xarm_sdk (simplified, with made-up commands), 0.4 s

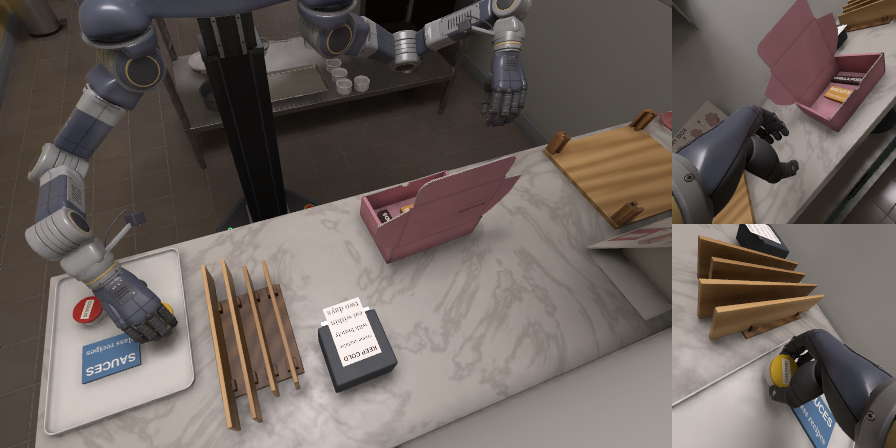R 519 -289 861, 2 2 -100, 86 51 3, 45, tips 15 17 124, 21 76 126, 4 77 126, -12 71 122, -28 73 109. L 329 540 1007, 16 -6 -99, -93 34 -17, 42, tips 15 -18 124, 21 -75 126, 4 -76 125, -13 -76 122, -27 -78 109. Base. Camera 858 -52 1567, -52 20 -83, 33 94 3
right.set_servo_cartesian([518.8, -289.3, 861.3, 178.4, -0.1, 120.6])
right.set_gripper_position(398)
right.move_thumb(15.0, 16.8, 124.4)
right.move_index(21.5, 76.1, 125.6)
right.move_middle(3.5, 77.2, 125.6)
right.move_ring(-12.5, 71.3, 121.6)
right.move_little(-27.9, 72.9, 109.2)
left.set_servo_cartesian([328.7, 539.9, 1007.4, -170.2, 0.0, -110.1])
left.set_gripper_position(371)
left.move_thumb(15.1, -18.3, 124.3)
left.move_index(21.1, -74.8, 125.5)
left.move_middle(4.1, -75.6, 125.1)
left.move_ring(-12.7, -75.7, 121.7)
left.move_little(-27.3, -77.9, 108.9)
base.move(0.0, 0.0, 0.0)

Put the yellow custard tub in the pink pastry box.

right.set_servo_cartesian([508.1, -260.2, 945.7, 178.4, -0.1, 120.6])
right.set_gripper_position(269)
right.move_thumb(15.5, 33.2, 122.0)
right.move_index(21.1, 66.2, 124.2)
right.move_middle(3.8, 70.1, 124.2)
right.move_ring(-12.5, 71.2, 121.5)
right.move_little(-27.7, 73.6, 109.2)
left.set_servo_cartesian([328.5, 540.0, 1007.4, -170.2, 0.0, -110.1])
left.move_thumb(15.3, -18.9, 123.8)
left.move_index(21.1, -75.4, 124.8)
left.move_middle(4.1, -74.9, 125.9)
left.move_ring(-12.7, -76.3, 121.6)
left.move_little(-27.4, -77.7, 109.0)
base.move(-0.1, 0.2, 0.0)
